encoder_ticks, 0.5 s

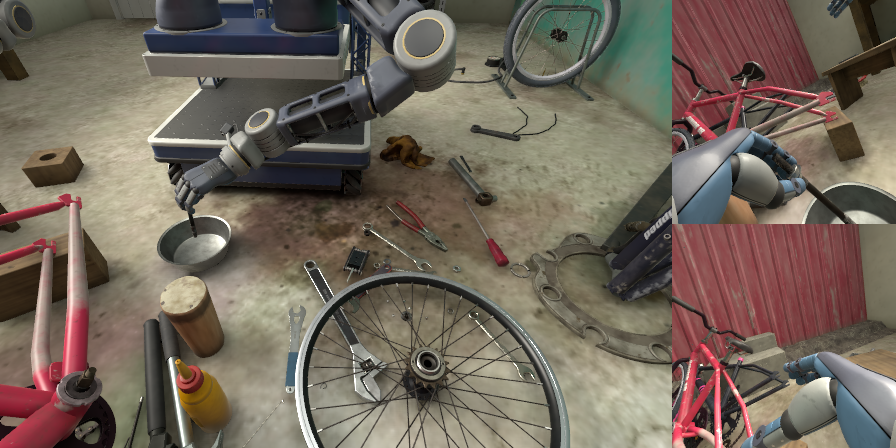R joints 60 51 -10 127 -71 -83 73, 535 -417 411, 68 61 -41, 71 -69 15, 81, tips 13 -10 103, 18 89 104, 3 90 105, -11 90 102. L joints 50 109 45 124 -31 -34 -59, 548 -75 180, 6 -57 -82, -82 44 -37, 11, tips 12 -26 104, 17 -51 106, 3 -48 105, -10 -45 102. Torso joints 37. Camera 1055 269 598, -74 -6 -67, -8 100 -1
2727,2626,1937,3493,1239,1107,2880,81,13,-10,103,18,89,104,3,90,105,-11,90,102,2622,3290,2559,3455,1700,1661,1378,11,12,-26,104,17,-51,106,3,-48,105,-10,-45,102,37

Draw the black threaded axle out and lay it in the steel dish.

2727,2625,1936,3493,1238,1107,2880,81,13,-10,103,18,89,104,3,90,105,-11,90,102,2592,3321,2506,3347,1521,1690,1566,0,15,-37,101,17,-42,103,3,-46,104,-10,-45,102,36
